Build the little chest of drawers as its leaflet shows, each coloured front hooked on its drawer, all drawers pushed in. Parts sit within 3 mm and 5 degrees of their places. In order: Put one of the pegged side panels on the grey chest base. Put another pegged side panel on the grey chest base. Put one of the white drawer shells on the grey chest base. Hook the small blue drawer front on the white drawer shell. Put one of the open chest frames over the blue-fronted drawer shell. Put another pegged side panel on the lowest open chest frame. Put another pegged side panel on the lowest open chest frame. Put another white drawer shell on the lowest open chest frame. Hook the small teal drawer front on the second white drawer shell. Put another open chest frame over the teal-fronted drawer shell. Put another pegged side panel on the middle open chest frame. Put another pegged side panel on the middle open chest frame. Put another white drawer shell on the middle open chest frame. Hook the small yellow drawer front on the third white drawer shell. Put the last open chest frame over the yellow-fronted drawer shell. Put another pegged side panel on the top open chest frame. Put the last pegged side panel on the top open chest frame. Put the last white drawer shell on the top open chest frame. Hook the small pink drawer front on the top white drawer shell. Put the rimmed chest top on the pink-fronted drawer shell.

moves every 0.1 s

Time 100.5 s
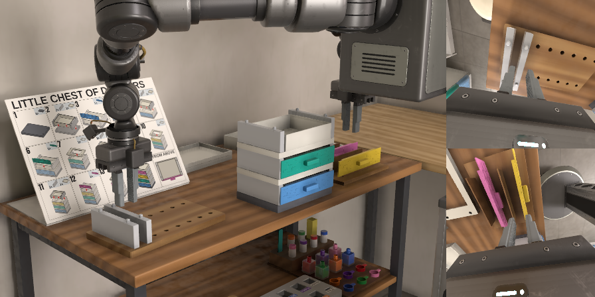C516 R586616686500600500569499428021e610519734 L449625579500600500568500574024e460520530

R526528515
R519523509500499500500
R511515505
R505508502
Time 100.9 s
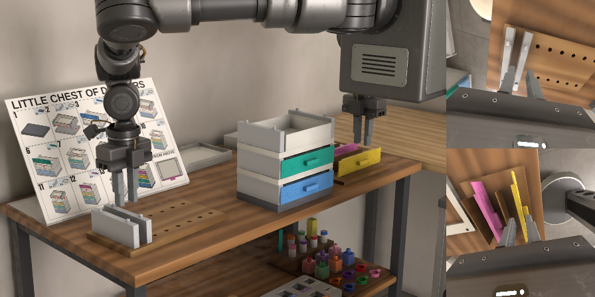C516 R594625690501600500570499429021e620527737 L449625579500600500568500574024e460521530

hold
hold
hold
R500505500
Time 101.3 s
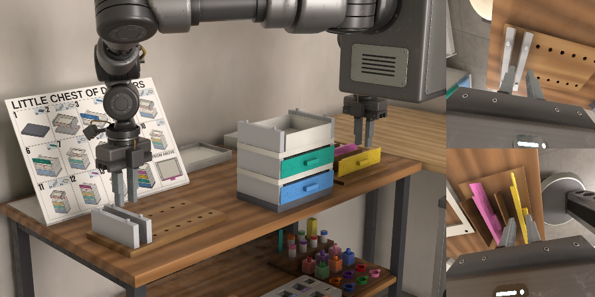C516 R594626690500600500570499429021e621528737 L449625579500600500568500574024e460521530

R500511500
R500516500
R500517500
R500515501
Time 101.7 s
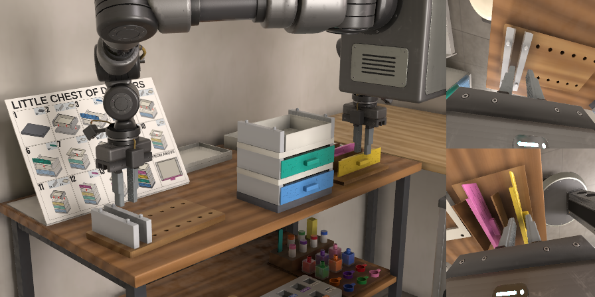C516 R594632690501600500570499429021e621532737 L449625579500600500568500574024e460521530

R500511500
R500506500
hold
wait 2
R500500500500500501479
